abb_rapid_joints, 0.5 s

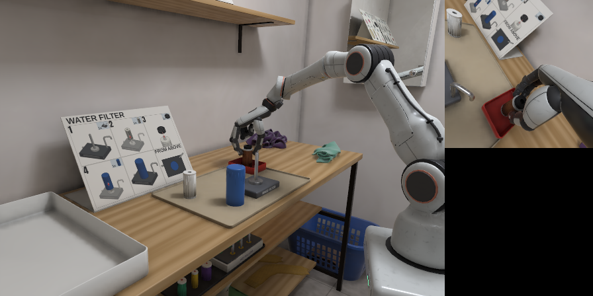R joints 46 36 72 19 66 -92, 630 -421 904, -1 0 -100, 98 19 -1, 38, tips 22 35 177, 34 94 178, 9 95 178, -14 61 79, -31 59 72. Torso joints 406. Base. Camera 283 806 1240, 34 -91 -25, -94 -35 2
MoveAbsJ [46.4,36.4,71.7,19.3,65.8,-92.3], vmax, fine, tool0;
g_MoveTo 38.1;
Set_thumb [21.6,35.5,176.5];
Set_index [33.8,94.5,178.0];
Set_middle [9.2,95.2,177.8];
Set_ring [-14.2,61.0,79.2];
Set_little [-31.2,59.0,72.2];
Set_torso [406.2];
Set_base [0.0,0.0,0.0];

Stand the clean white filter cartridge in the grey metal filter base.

MoveAbsJ [44.4,31.9,67.8,13.5,72.7,-87.0], vmax, fine, tool0;
g_MoveTo 61.4;
Set_thumb [21.5,24.7,176.5];
Set_index [33.8,107.7,178.0];
Set_middle [9.2,108.1,177.8];
Set_ring [-14.1,57.6,87.8];
Set_little [-30.5,57.1,78.7];
Set_base [0.0,0.1,0.0];
